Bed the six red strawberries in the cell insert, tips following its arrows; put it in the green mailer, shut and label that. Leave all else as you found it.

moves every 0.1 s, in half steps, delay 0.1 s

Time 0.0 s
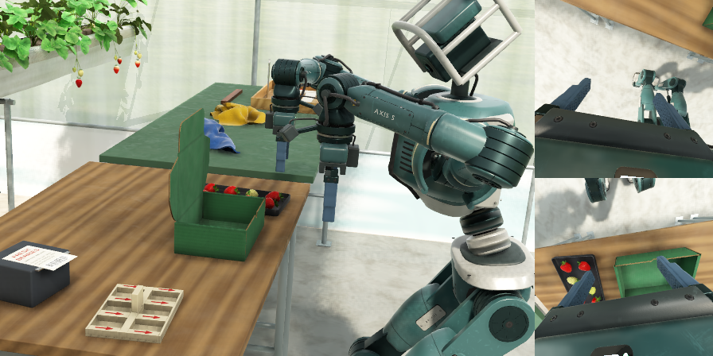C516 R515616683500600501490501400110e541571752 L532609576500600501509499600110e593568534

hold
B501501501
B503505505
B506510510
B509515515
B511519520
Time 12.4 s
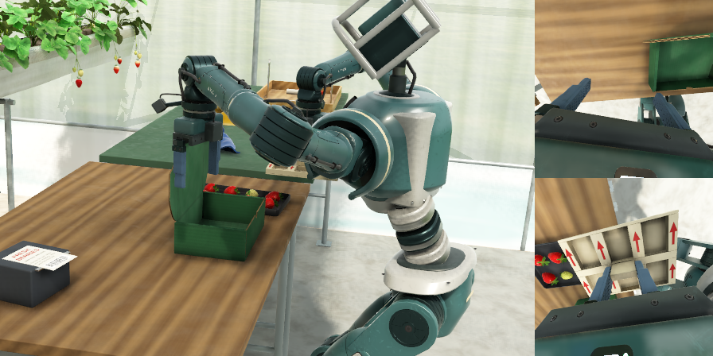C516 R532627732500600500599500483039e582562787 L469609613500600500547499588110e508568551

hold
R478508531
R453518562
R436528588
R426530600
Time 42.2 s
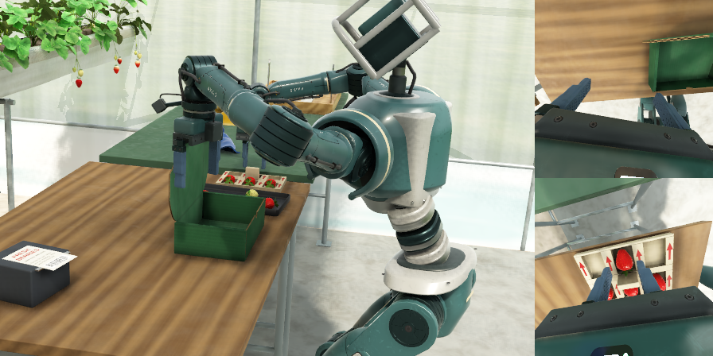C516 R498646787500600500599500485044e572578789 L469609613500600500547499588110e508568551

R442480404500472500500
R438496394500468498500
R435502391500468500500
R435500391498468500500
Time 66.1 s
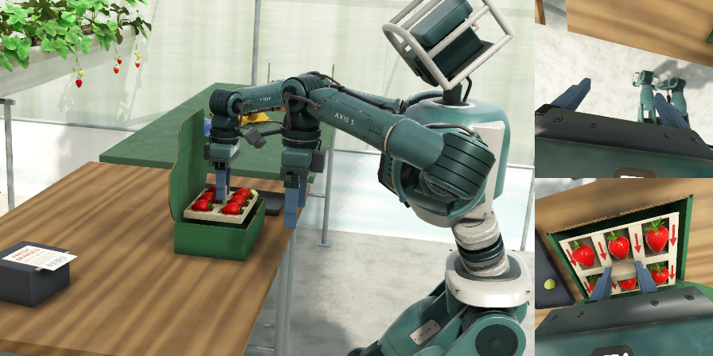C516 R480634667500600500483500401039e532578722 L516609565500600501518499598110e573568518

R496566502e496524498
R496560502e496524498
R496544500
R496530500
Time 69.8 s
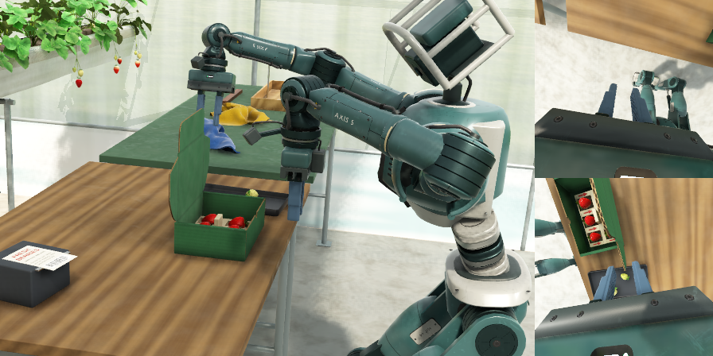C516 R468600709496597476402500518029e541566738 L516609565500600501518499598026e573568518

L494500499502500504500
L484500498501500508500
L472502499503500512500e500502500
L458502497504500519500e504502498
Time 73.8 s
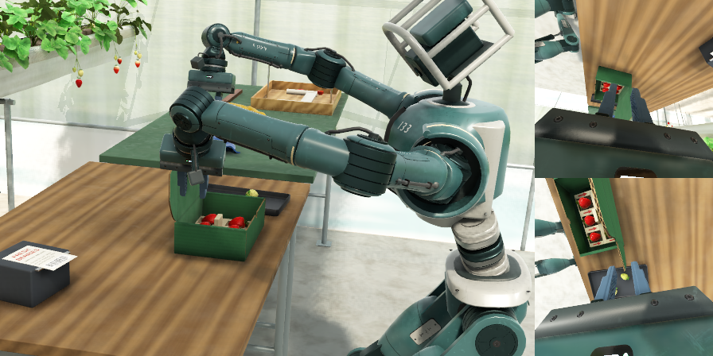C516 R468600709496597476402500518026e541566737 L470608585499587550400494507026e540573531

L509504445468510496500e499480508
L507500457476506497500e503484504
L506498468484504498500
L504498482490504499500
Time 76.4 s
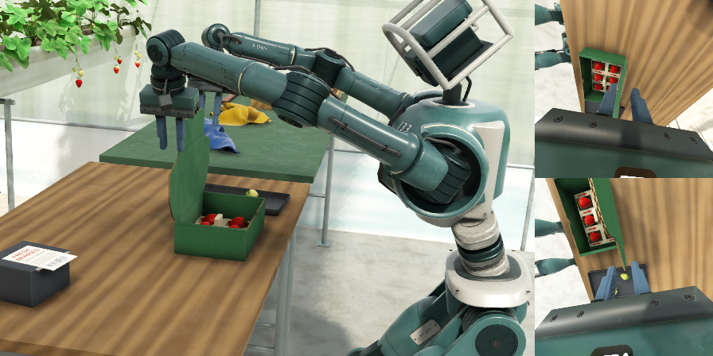C516 R468600709496597476402500518026e541566737 L455599631504597523402500517026e516559580

L499510508
L500502502
hold
hold
R497532494 L501530508
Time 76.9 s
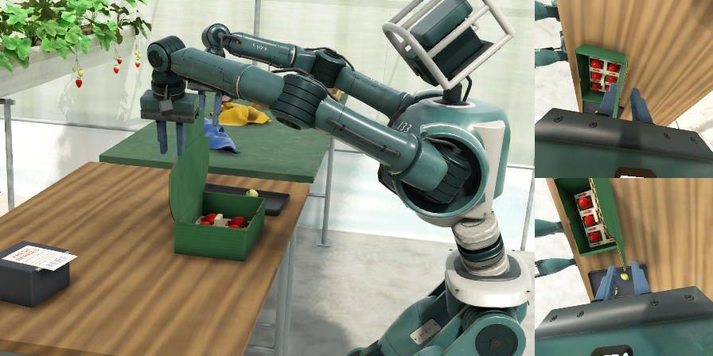C516 R468600708496597476402500518026e541566737 L454600632504597523401500517026e516559580

R496562485 L502560516
R496574483 L500574520
R498562486500500500496 L500564516502502500496
R499538490 L503540510
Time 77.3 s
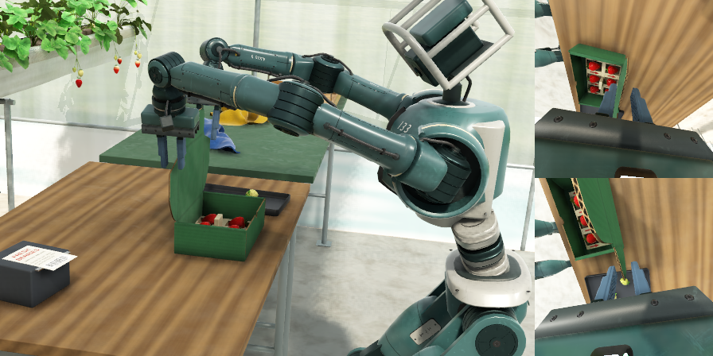C516 R467612706496597476402500518026e540571740 L455612635504597523402500517025e514564579

R500514496500500502496 L502514502500500500496
R500502498500500502496
R500500500500500500500 L500498500500500500496
R500500500500500500496
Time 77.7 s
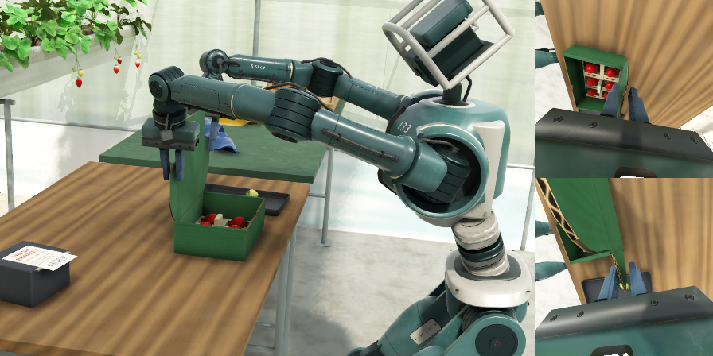C516 R467615705495597476402499518018e541572741 L455615636504597524402500518018e514565579

R500500500 L500500500500500500496
R500498500500500500496
L500500500500500500497
R500500500500500500497
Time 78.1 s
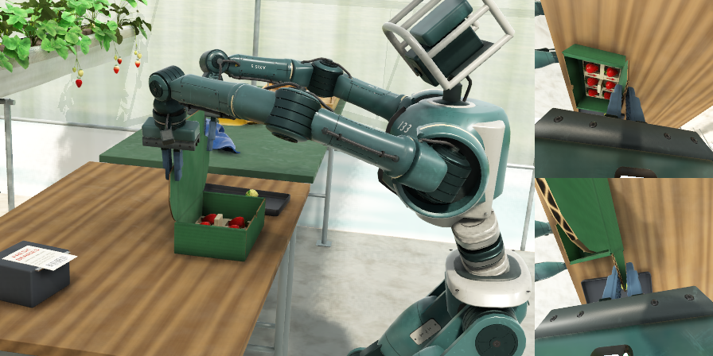C516 R467615705495597476402500518010e540572740 L455615636504597524402500518009e514565579

R500500500 L498500500500500500497
R500500500500500500497
L500500500
L500500500500500500505
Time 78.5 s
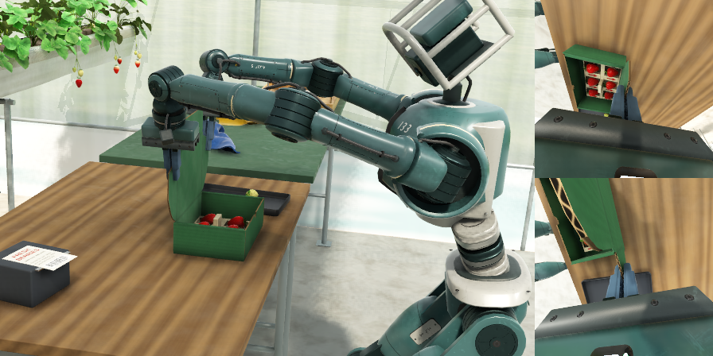C516 R468615705495597476402500518003e540572740 L455615636504597524402500518002e513565579

hold
hold
R500500500500502500505 L502500500500496500500
R504500498500518500500 L506500501500480500500
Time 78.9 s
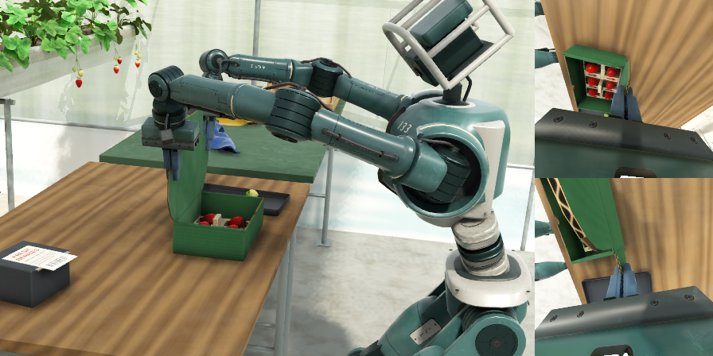C516 R468615705496597476402500518002e540572740 L455615636504597524402500518002e513565579

R508500497500538500500 L510500499500462500500
R513500495500552500500 L514500502500448500500e517472474
R513500493500560500500 L518500504500442498500
R513500492500564500500 L517500506500438498500
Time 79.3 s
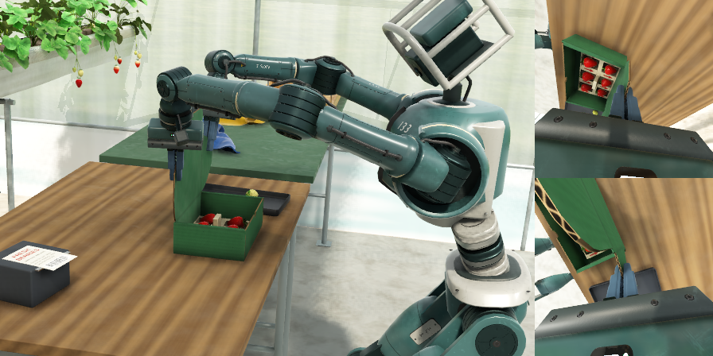C516 R469615704490597478408500540002e543571744 L456615636498597524400499494002e516562574

R513498490500566498500e517470508 L517500508500434498500
R512498487500568498500 L517500510500430498500
R510498485500570500500 L517500512500430498500
R510500483500570502500 L516500514500432498500
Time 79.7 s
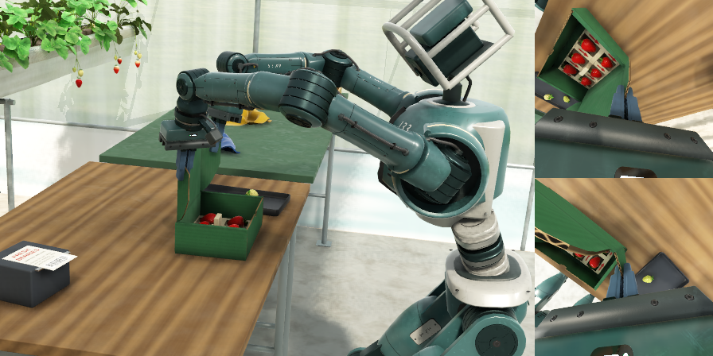C516 R472615702481597485437500578002e547566747 L460615637487597521414499448003e520555572

R510500481500566504500 L518502514502434500500e512476514
R510500481499560506500 L518502514502440504500e509482511
R510500481499556510500 L518504514503444506500e505488507
R510502481498552514500 L518506514507448509500e505488505
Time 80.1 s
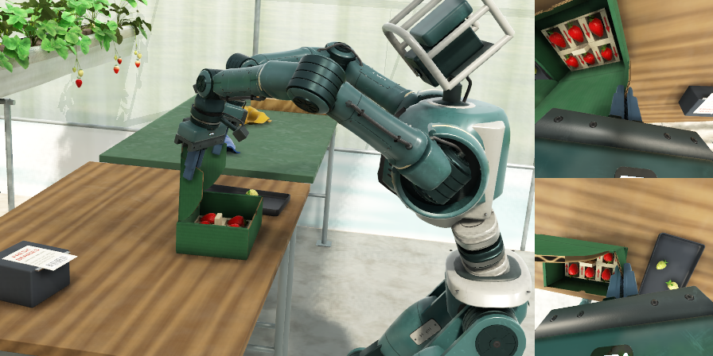C516 R474615699474596496481499598002e549561746 L463615639475596513448498414003e523549574

R514504482500550518500 L521508513508450513500e508488503
R516506482499542522500 L525512511510458517500e508490499
R520510484499534528500 L527514509512466522500e507496491
R522512488500520530500 L528518505511478526500e504504482
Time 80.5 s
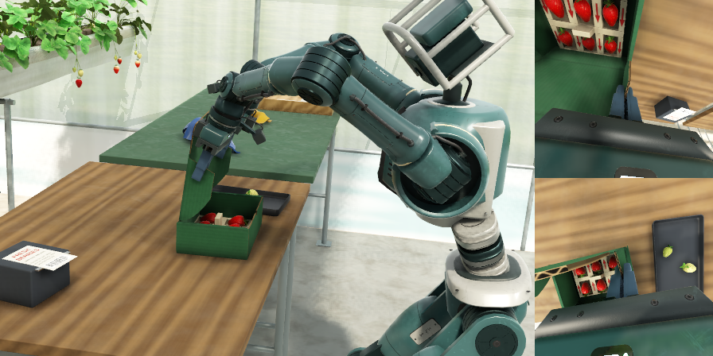C516 R477617696462592507518500598002e551555744 L467616641461592506482499402003e525546574

R523516491504510531500 L526520501509490527500e499510478
R523518493507502529500 L524524499507500529500e495516475
R523520495509496529500 L525526497507504529500e491522477
R523522497511494529500 L523528497505506529500e490522485
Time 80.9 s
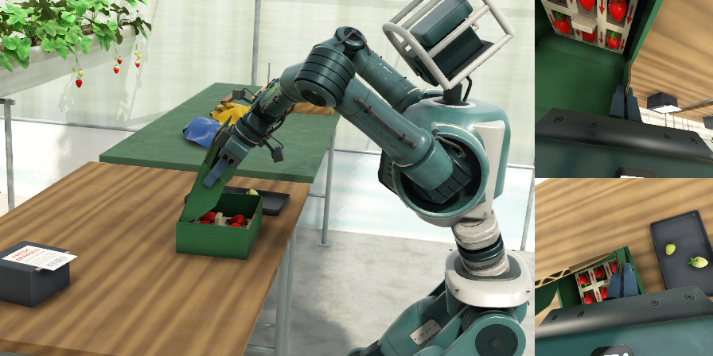C516 R482620694442580513528504596002e554551745 L472619641440580507492502400003e526547570

R521524496511494529500 L521530496505506529500e489520495
R519526496511494529500 L519532496503506529500
R516528498513492528500 L517532496501508528500e477536505
R514528498513494526500 L513532495501506526500e470552500
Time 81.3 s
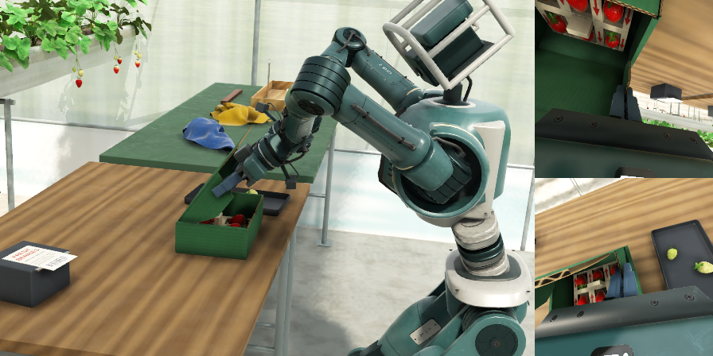C516 R487624694424563515523504597002e554552745 L477624640423563511488503401003e523550569

R512526497511496526500 L510530497501504526500
R508526497511496526500 L508530497501504524500
R508526499511496526500 L506530499501504524500
R506524499509498523500e465534472 L506530499501502522500e478532536
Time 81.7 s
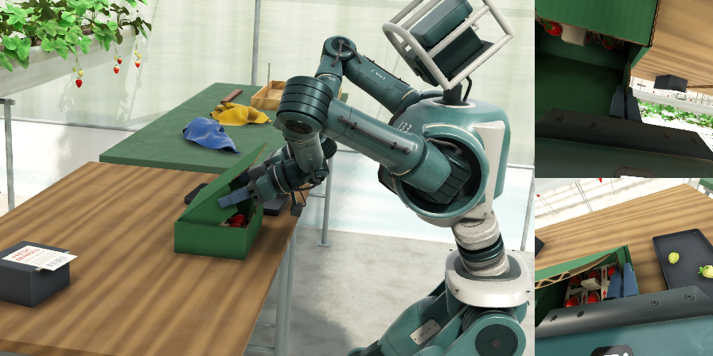C516 R491630693411543516518501598002e546561742 L480630639411542515483500401003e516562573

R504520497506500521500e470528468 L506528499502502520500e488494569
R502512496505500513500e481516478 L504518500501500510500e499478562
L500510502500500502500e501486528
Le500496504
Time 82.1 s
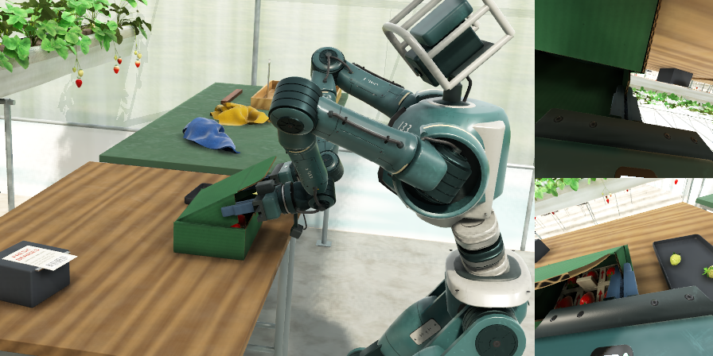C516 R492634693406531517518501598002e542565737 L482633639406530517482500402003e515561582

hold
R496500500500498500516 L500506502498500498516
hold
hold
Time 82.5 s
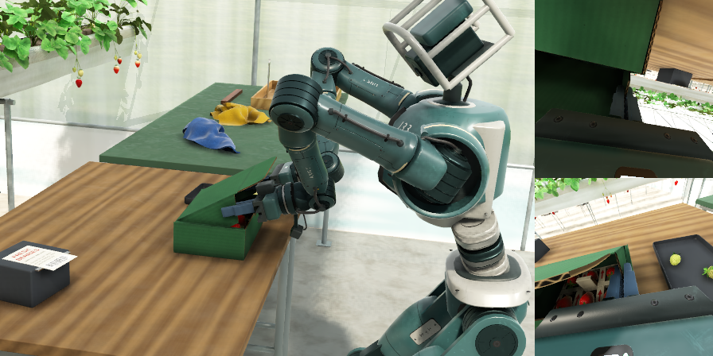C516 R492634693406531517518501598008e542565737 L482633639406530517483500402007e515561583

hold
R501496506502502500500 L498496496
R508486535502504500500e518468504 L502488482
R512470568504508502540e537438513 L504476466496502498510e520466464
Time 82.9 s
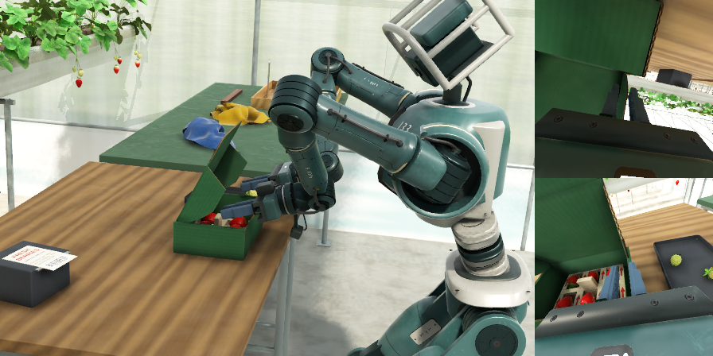C516 R492633693406531517518500598018e542565738 L482634639406531517483500402018e515561583

R496452598509526507540e541456531 L505464458481502488500e540450438
R474442616515544510540e533480530 L503456458464504478500e552448420
R453438621517556508540e520484515 L502458470453506470500e553456426
R442438612512558497532e515484506 L500462484448510465500e543470447
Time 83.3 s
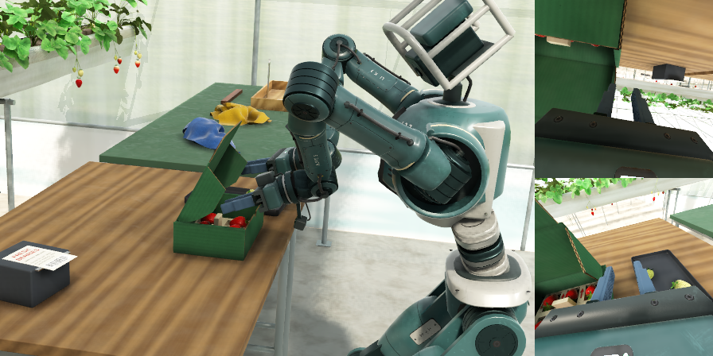C516 R491625712410525535535495594040e549556743 L482627631409540513481488403028e522552571

R431452590495548473500e526506537 L501466494448518460500e532488455
R426468566472530450500e530534566 L500466496453526456500e529490461
R432490526456500434500e529540564 L502464498461534455500e530486465
R441508485446472431500 L504464500471542456500
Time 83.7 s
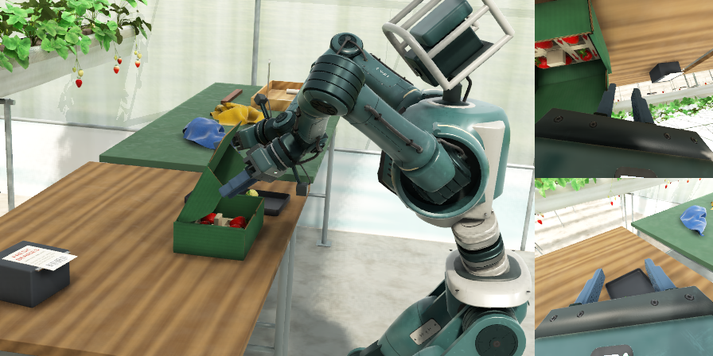C516 R477615732432541561562488577072e555557750 L482619628425567503463462415028e530547560

R450518450441452436500 L506464503481550457500
R456522428436442444500 L503462504491556461500
R462526417435438454500 L503460506504562470500
R467528409432438460500 L503460506513564477500
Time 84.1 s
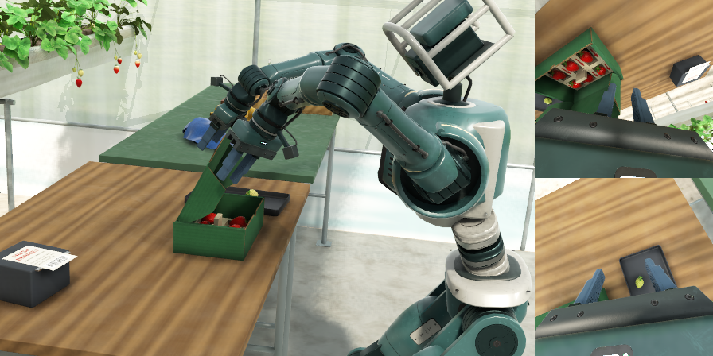C516 R466617724452586517533500594072e555564755 L483611629452587512427468440028e534548552

R475528410437444468500 L502464504518558486500
R480526415443450475500 L499466506521550494500
R483528421450458480500 L499468506522546501500
R485530426461470485500 L499472506524538505500
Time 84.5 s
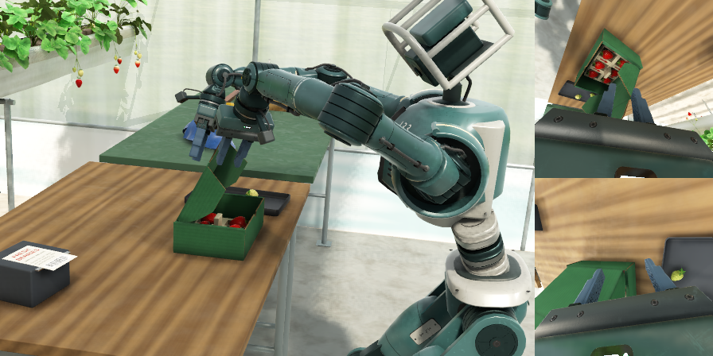C516 R460622706480589460499541591072e543579747 L483603630473588539405483473028e535558543

R484534430471478490500 L499474506523532509500
R486534432477480493500 L499472506523532513500
R484550417485486494500 L497466506530536520500
R483568405 L495462505539538527500
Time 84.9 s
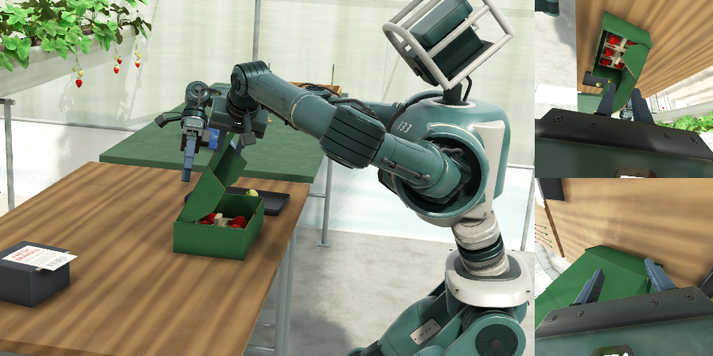C516 R457629691498578437486562577072e533589729 L483597632482579559402481495028e536565538

R488576414 L495462509543538529500
R495570439 L496466516539534529500e504538484
R501558462 L497480526530526522500
R503540476 L497496528518514514500
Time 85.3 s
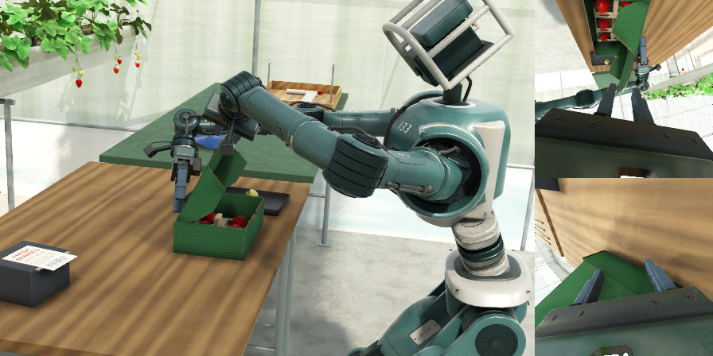C516 R455644673501576435485565575072e529598712 L482589634488555583409461513028e537575533

R503522490 L499504522507506507500
L501502508502502502500
hold
hold
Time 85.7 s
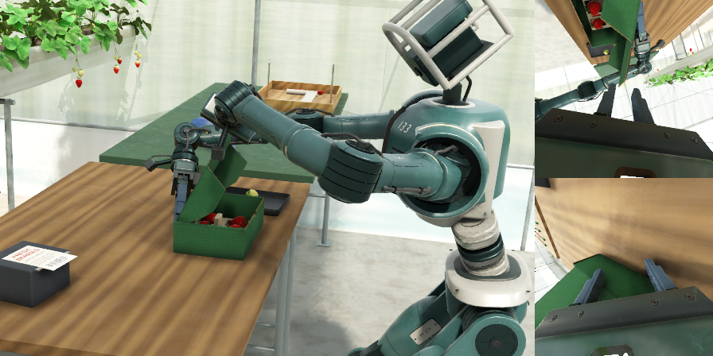C516 R455650670500576435486564575072e529600713 L482589638491547588413454516028e535577533

L494516534500500500497
L488532567
L488540581
L492536568500500498493
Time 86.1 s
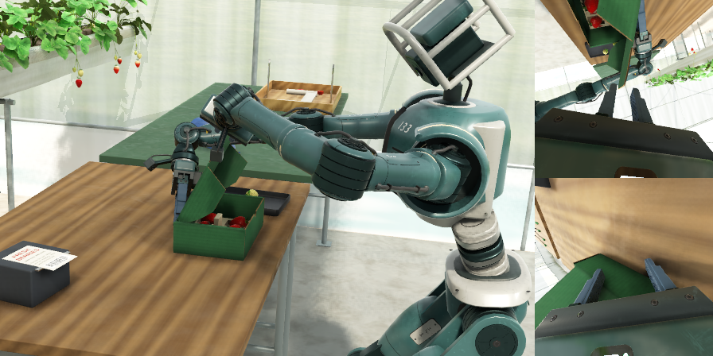C516 R455649670500576435486564575072e529600713 L481593647491547588413454516025e529577540

L495522540
L496508514500498500493
L500500500
L500498498500500500496
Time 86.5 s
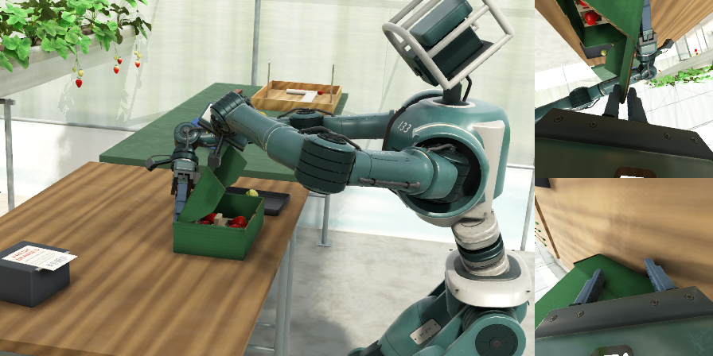C516 R455649670500576435485564575072e529600713 L480597655491547588412455516012e526577543

hold
L500500500500500500497
hold
hold
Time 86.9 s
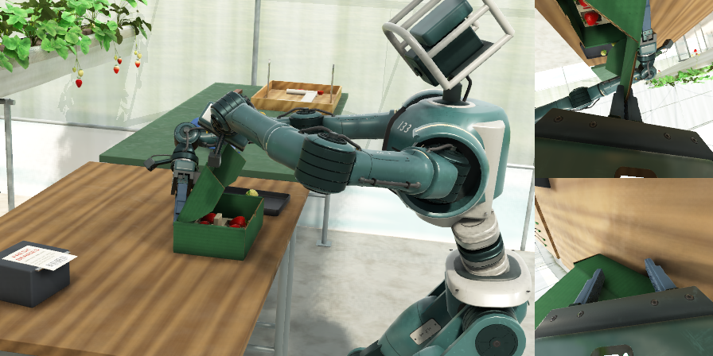C516 R455649670500576435485564575072e529600713 L480597654491547588412455516003e526577543

hold
L500500500500500502500
L504504498502500516504
L508506499506500531500e517502480
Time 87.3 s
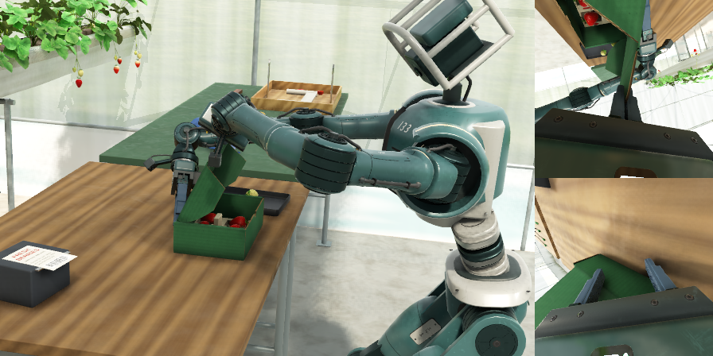C516 R455649670500576435485564575072e529600713 L480597654491547588413453516002e526577543

L512510497507500543500e521506474
L514512498508500549500
L514516498510498554500
L510516497509498556500
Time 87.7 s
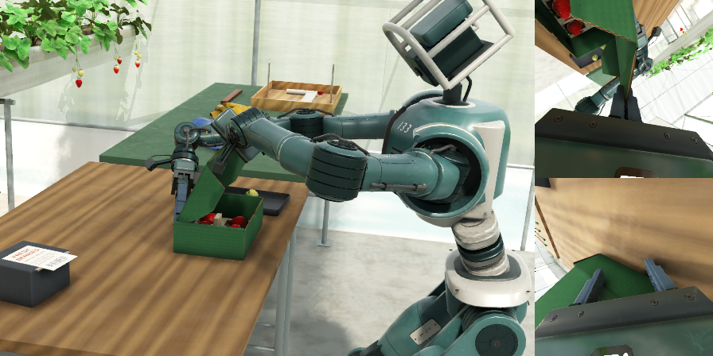C516 R455649670500576435485564575072e529600712 L483599654477537590432428513002e530579538

L508516497510500552500
L506516499509500545500
L506516501508500547500
L504518500510498550500
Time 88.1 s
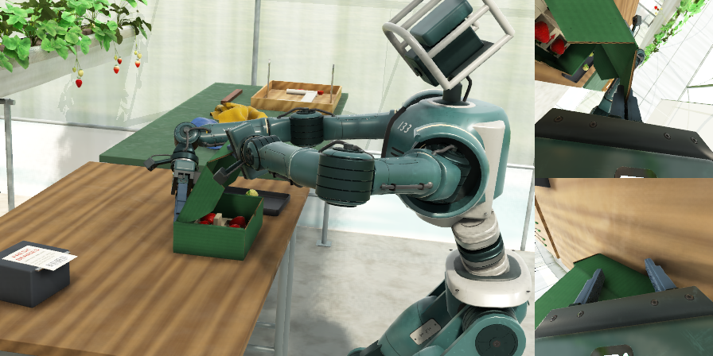C516 R455649670500576435485564575072e529600712 L485603653467521592462408507003e533580535

R498500500 L502518498510498554500e491498509
L498518498509498556500e488544499
L497518496510498554500e488560499
L496516498510498552500e485548506
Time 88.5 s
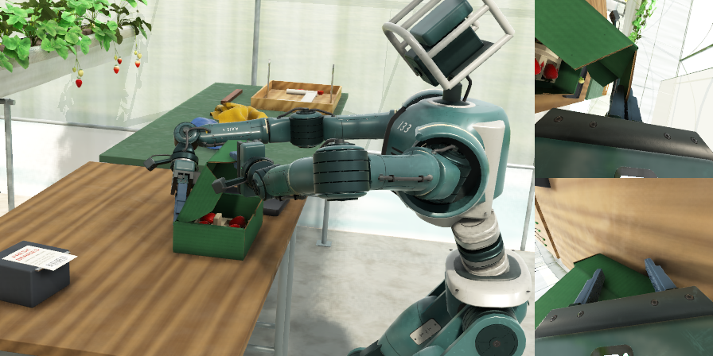C516 R455649670500576435485564575072e529600712 L486607653463501593499400501003e532578536

L496514498511498546500e482534514
L496510500508498537500
L496510500505498525514
L494512499
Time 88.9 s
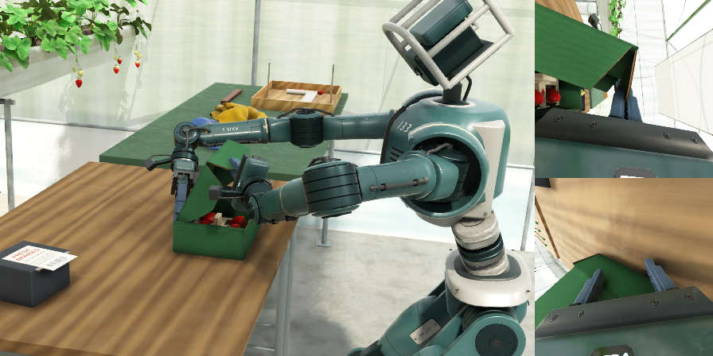C516 R455649670500576435485564575072e529600712 L486610653466486593529404496003e529586538

L496522500501498494529
L496532500498498482500
L500532500496500469512
L504526500493500455500
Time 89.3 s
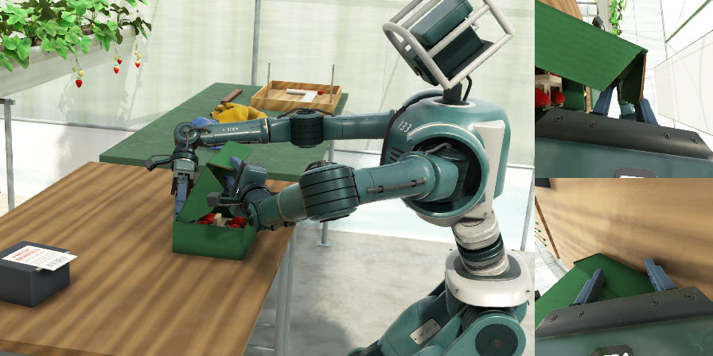C516 R455649670500576435485564575072e529600712 L485614653464487592524403496038e528588539

L506520499490500446500e511478491
L508518499489502442500e511470493
L506516499489502442500
L508516501490502446500
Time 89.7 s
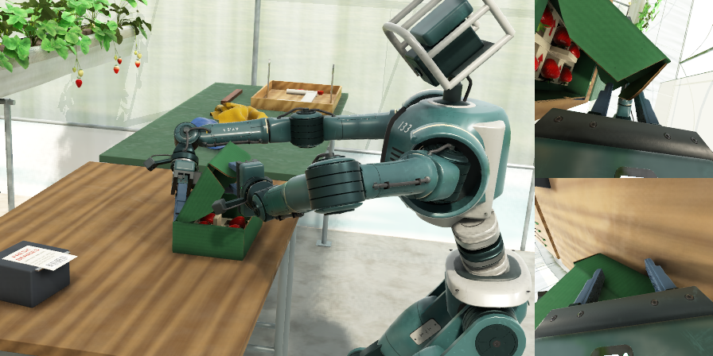C516 R455649670500576435486564575072e529600712 L487617653463506593487401502039e530584537

L510510501490500448506
L516494500489500442500
L521474496488502434505
L527462495487502424500
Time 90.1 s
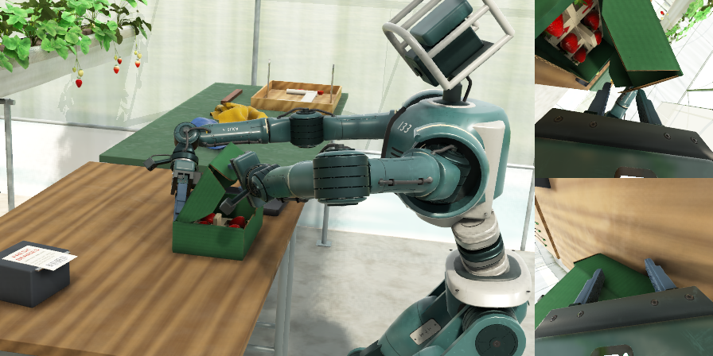C516 R455649670500576435486564575072e529600712 L490616653472529591445417509050e533580535

L527454495484500415506
L520444498484502413500
L506440501484502412503
L485442504486502414500e462470550
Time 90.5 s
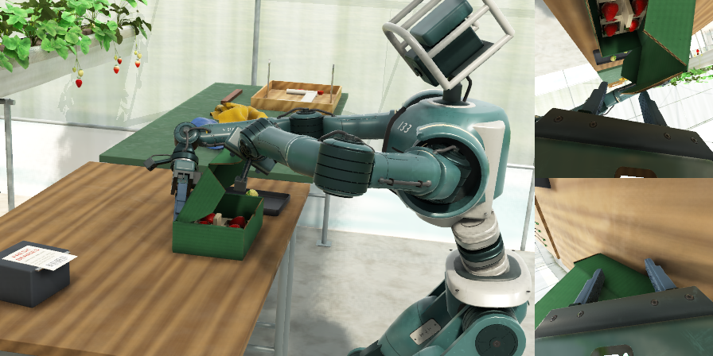C516 R455649670500576435486564575072e529600712 L493606652493549587410459516059e533576536

L462450512488502420500e451468569
L438468527490502432500e439484589
L423484537491500442500
L442494529494500463500
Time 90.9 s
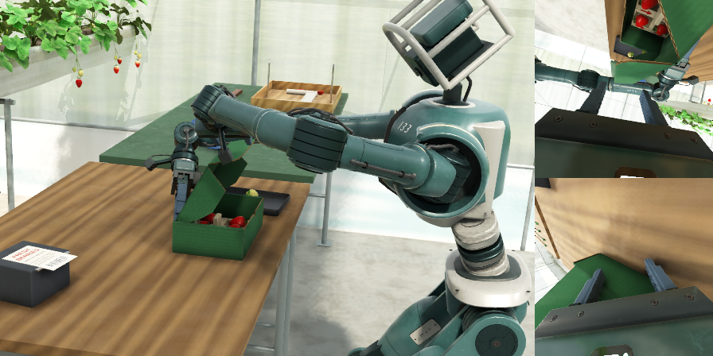C516 R455649670500576435486564575072e529600712 L482597657525552582403519517059e519571556

L474498511498500486500
hold
L500500498
hold
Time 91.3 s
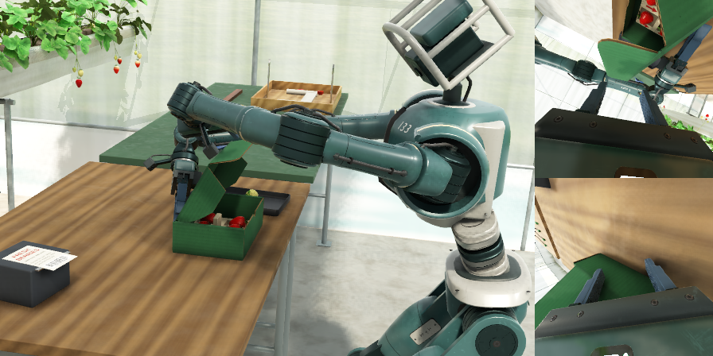C516 R455649670500576435485564575072e529600712 L479597658529551581405526517059e517572561

hold
hold
hold
L502512498500500500493
L506526499
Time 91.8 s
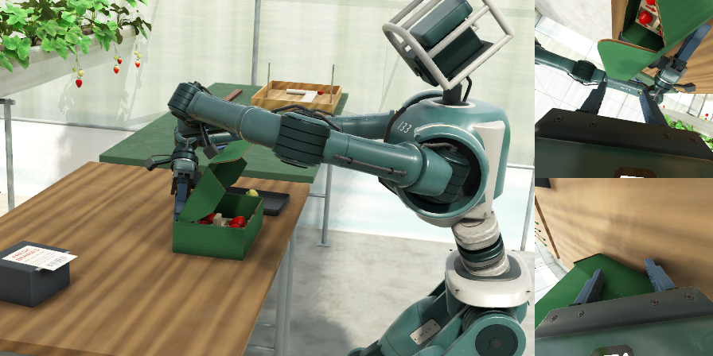C516 R455649670500576435485564575072e529600712 L479597658528551581405525517059e517572561

L510538497
L512542497500500500504
L510536499501500508500
L506530499504500519500
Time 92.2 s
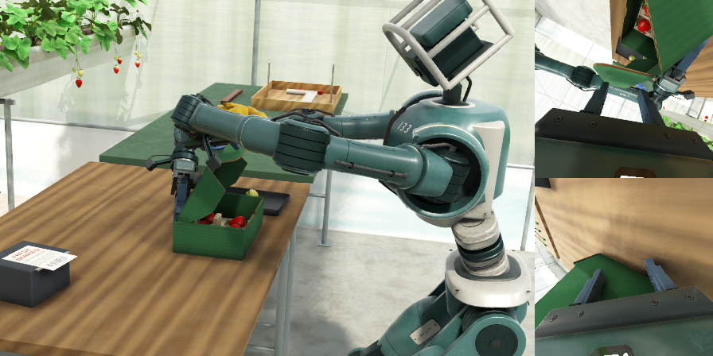C516 R455649670500576435485564575072e529600712 L481604658528551581405525517055e517575558

L506528499505498529500
L508532499506498537497e516502470
L517538496505500541500
L523546495505500543493
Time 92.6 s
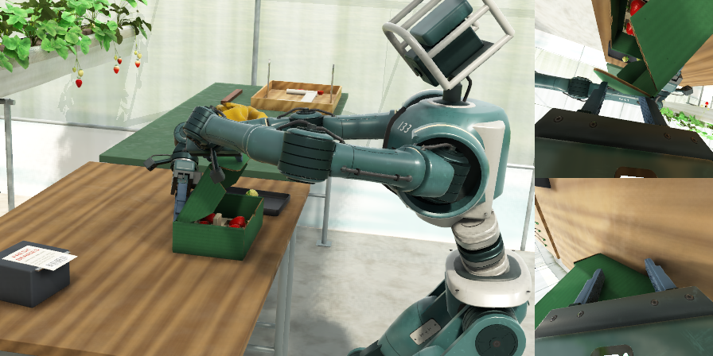C516 R455649670500576435485564575072e529600712 L482610658515552584401501517054e521577551

L527552495503502543500
L525552497503502543494
L514538498505500543500
L513532495505498539497
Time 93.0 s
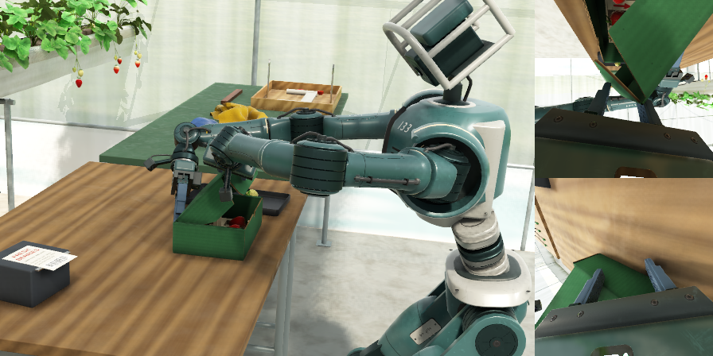C516 R455649670500576435486564575072e529600712 L487618657501551586405473517044e524580545

L506528497505498529500
L504528497502500520500
L502530498500500516500
R500500500498498500500 L502530498501498512497
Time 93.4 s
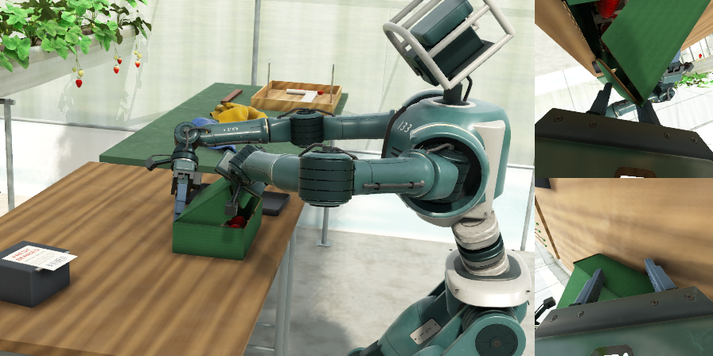C516 R455649670500576435486564575072e529600712 L489623657490546588414451515042e527583541

L502528498501498512500
L500528498501498512497
R502500498 L500524498501498512500
L502522498501498512500
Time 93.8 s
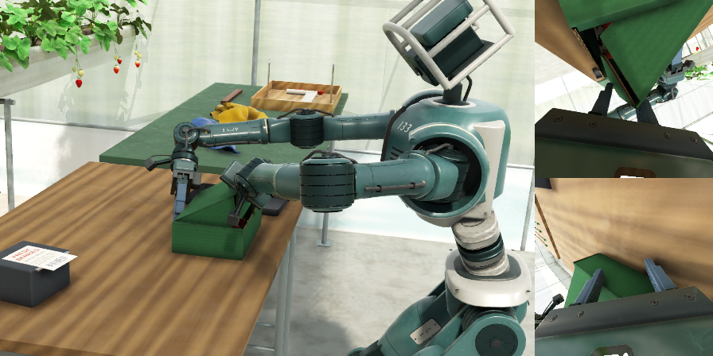C516 R455649670500576435486565575072e529600710 L491628656485543589419443514038e527585540

L502518498501498512500
L502516498501500512500
L500510498501500508500
hold
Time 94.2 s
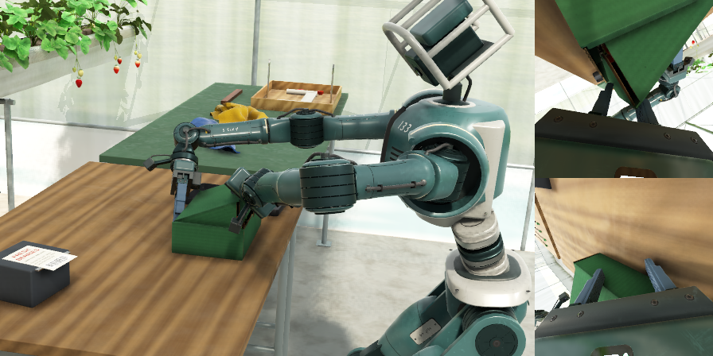C516 R455649670500576435486565575072e529600711 L492631656481540590425435513038e528586539

hold
L500504498496500485505
L502504498494500469511
L504504497493500461500
